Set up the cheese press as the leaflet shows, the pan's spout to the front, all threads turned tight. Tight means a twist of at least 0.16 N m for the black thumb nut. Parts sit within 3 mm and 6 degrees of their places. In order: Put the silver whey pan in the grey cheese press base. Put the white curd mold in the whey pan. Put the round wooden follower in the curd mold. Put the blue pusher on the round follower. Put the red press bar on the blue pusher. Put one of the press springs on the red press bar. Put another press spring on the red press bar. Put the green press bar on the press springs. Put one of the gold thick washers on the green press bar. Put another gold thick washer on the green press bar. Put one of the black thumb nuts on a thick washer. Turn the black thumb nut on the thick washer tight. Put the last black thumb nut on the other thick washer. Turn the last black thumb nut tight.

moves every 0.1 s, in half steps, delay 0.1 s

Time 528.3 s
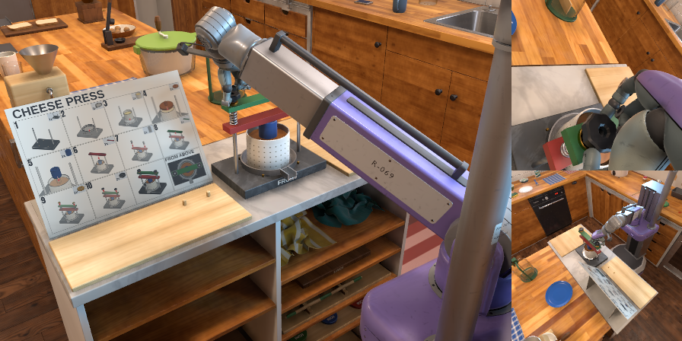C530 R483619533499600500540501591015t516524604i517574605m507532578r492529571l484530561e496579495

R504498500500460498500t501499500
R504498502498406498500t501497501i500503500
R506498501500374500500t500496502
R504498502500366500500
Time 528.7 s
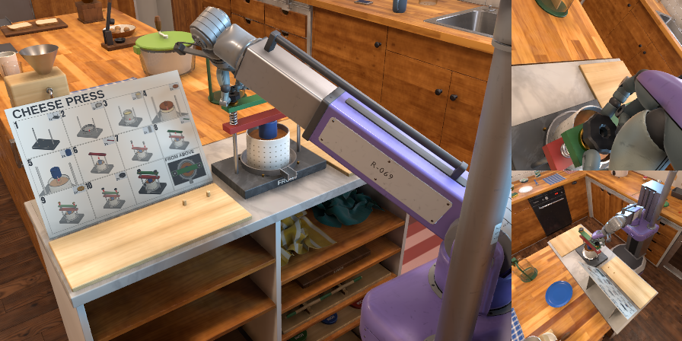C530 R483619533500600499528501596018t516522605i517576605m507533579r492530572l484530561e498579494

R504498502500366502500m500501502r500500501l500500502
R502498502500366502500m500502504r500501503l500500504
R502498502500364504500m500502505l500500504
R502496504500364504500t501502499i500498500m499502506r500501504l499502508
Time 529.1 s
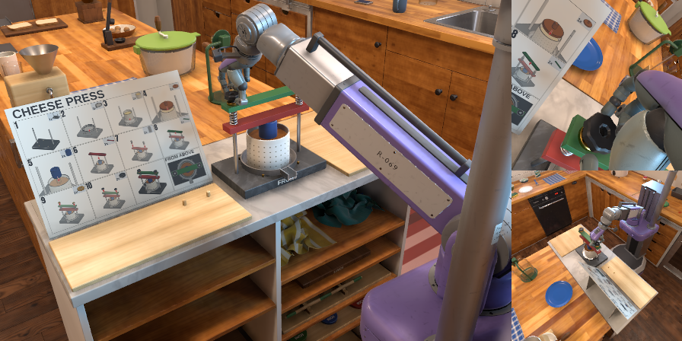C530 R484619534502600499444502583022t516519606i517577605m507534581r492530574l484530563e518580499

R502496504498364502500t501504498i500495500
R502496504498372502500t501504498
R502496502498414502500t501504498i500495500m500501501
R502496502498460504500t500501500i500499500
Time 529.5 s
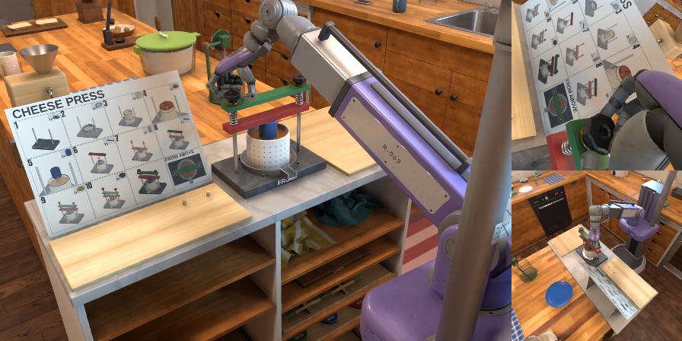C530 R483619534502600500401501510018t517522605i517574605m506536587r492531578l482532570e525580518

Rt500503500i501497499m500500499r500500498l500500499
R502498500498506500500t500505499i501493497m500498496r500499496l501499497
R504500498500550498500t500507499i501492497l501499496
R504500498500596498500t500506498m501498496r500499496l502499496
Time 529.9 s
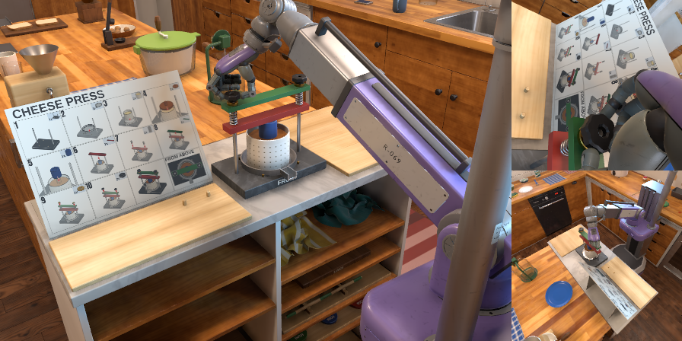C530 R483619534500600500400500494016t517523604i517573605m506535585r492531577l482532569e525580522

R504498498500624500500t500508498i501492498m501498496r500499496l502500496
R504498498502634502500t501507498m500498496r500499496l501500496
R504498498502636500500m500499496r500499496l501499496
R504498498504636500500m500499496r500499496l500499496
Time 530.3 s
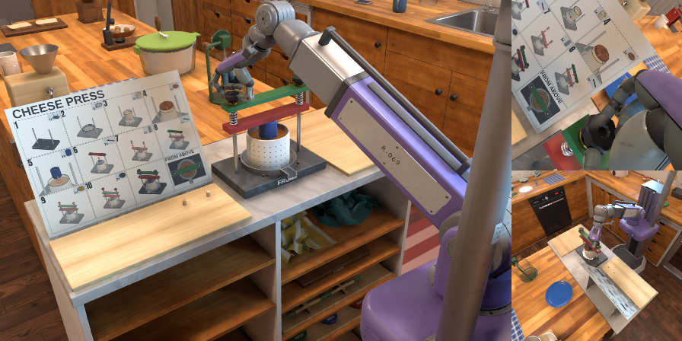C530 R484619534501600498420502561014t516524604i517572605m507533580r492530573l484531563e523580505

R502498498502636500500i501492497m500499496r500499496
R502498498502634500500t501505499i501494498l500500499
R500498498502636498500t500502500i500498500m500500501r500500501l500500501
R500498498502628498500t499500500i500501500m500501503r500501502l500500502
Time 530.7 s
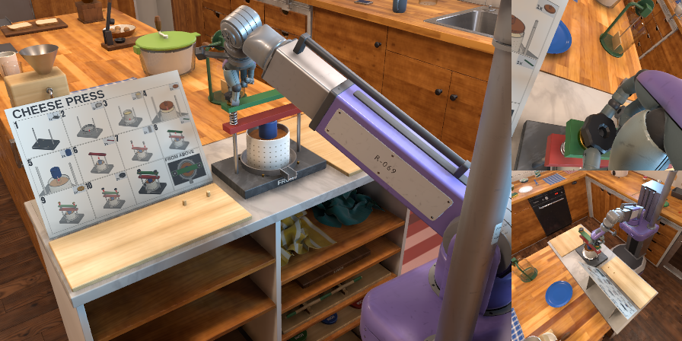C530 R484619534499600499497501600013t516524604i517572605m507532576r492529569l483530559e507580494

R500496500502586498500t500499500
R502498500500530498500i500501499
R504498500500460498500i500501500
R504498502500406498500t500497501i500503500
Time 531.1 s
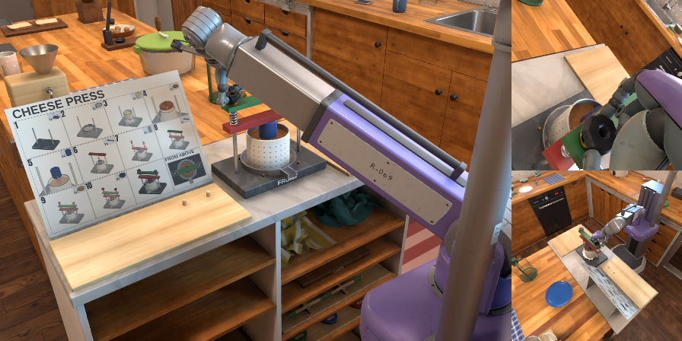C530 R483619534499600500553500585016t516523604i517574605m507532578r492529571l483530561e492579496

R506498501500374500500t499496502i499503500
R506498501500364500500t499496502
R504498502500364502500i500501500m500501502r500500502l500501502
R502498502500366502500m500502505r500501503l500501505
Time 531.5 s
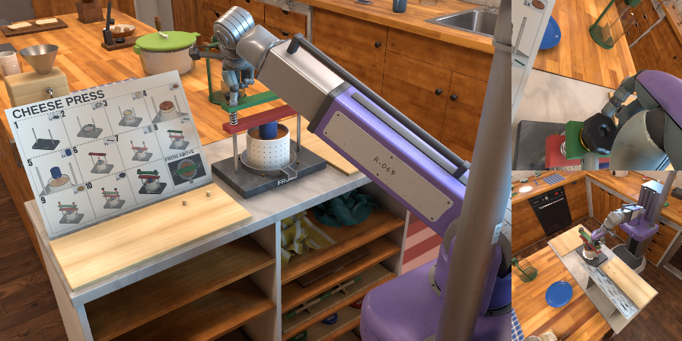C530 R484619534501600499485501599021t516519606i516578605m507533579r492529571l483530561e509580494

R502498502500366502500t501500500m500503506
R502496504498364504500t501502499i500498500m500503506r499502505l499502508
R502496504498366504500t501504498i500495500r499501504
R502496504498372504500t501504498
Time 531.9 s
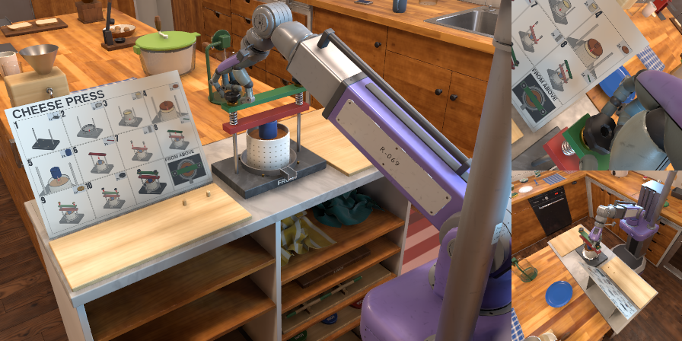C530 R484619534502600500414502550023t516518606i517577605m507535585r492531575l483531566e524580507

R502496502498414502500t501504498i501495500
R502496502498460502500t501504499i500501500
Rt500501500i500498499
Rt500504500i501495498m500499498r500499497l501500498
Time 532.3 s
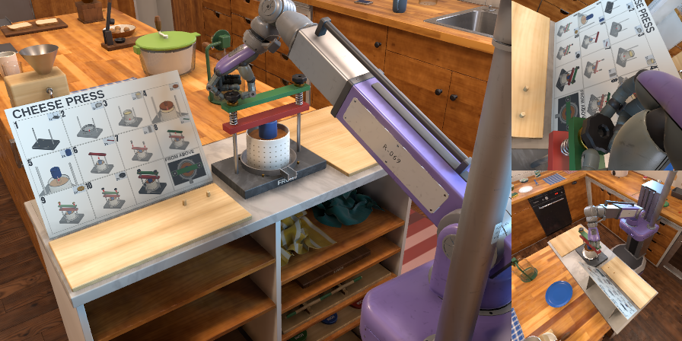C530 R483619534501600500400501493018t517523604i517574606m507536586r491531578l482532570e525580522

Rt500506499i502491497m500498496r500499496l501499496
R502498500500526500500m500498496r500499496l502499496
R504498498500574500500t500507498i501491497m500498496r500499496l502499496
R504498496500614500500m500498496r500499496l502500496
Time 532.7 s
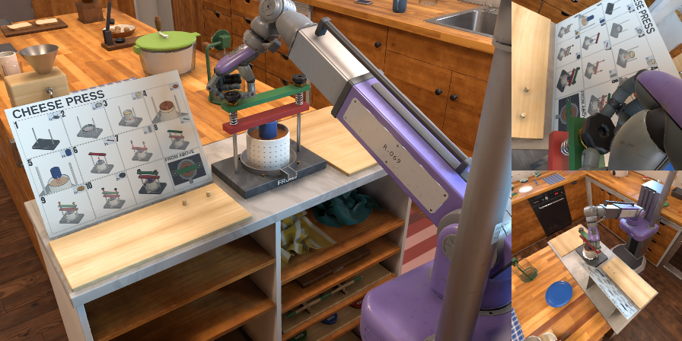C530 R483619534500600500400500497015t517524605i518573605m507535583r491531575l483531567e525580522

R504498498502630500500m500499496r500499496l501499496
R504498498502634500500m500499496r500499496l501499496
R504498498502636500500m500499496r500499496l500500496
R502498498502634500500m500499496r500499496
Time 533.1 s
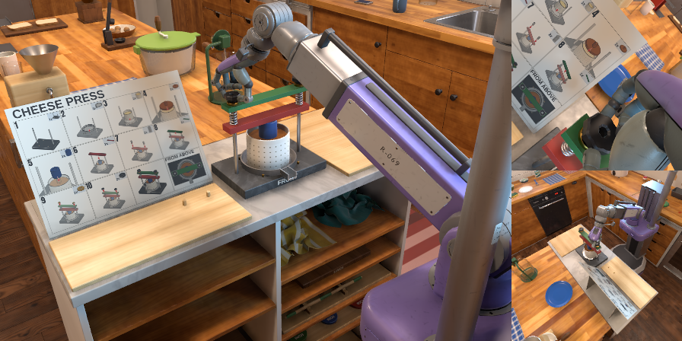C530 R484619534501600499428501570014t516524604i517572605m507533578r491529572l484530561e522581503

R502498498504634500500m500499496r500499496
R502498498504636498500t501504499i501496499m500500499r500500499
R502498498502636498500t500501500i500501500m500501502r500501502l500500501
R500496498502610498500t500499500
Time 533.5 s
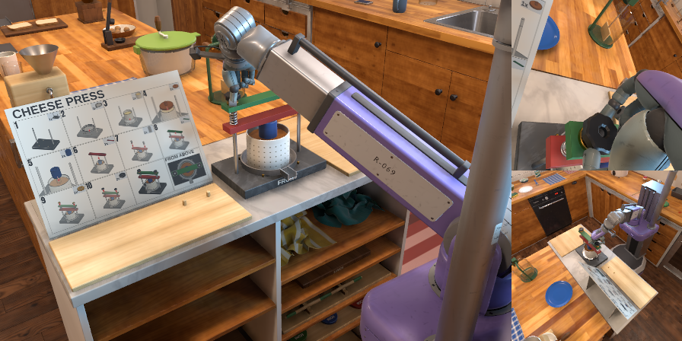C530 R484619534499600499509501600014t516524604i517572605m507532574r492528568l483531558e504580494

R502498500502562498500
R504498500500494498500i499500500m500500501
R504498500498428498500t500499501i500501500
R504498502498386500500t499496502i499504500
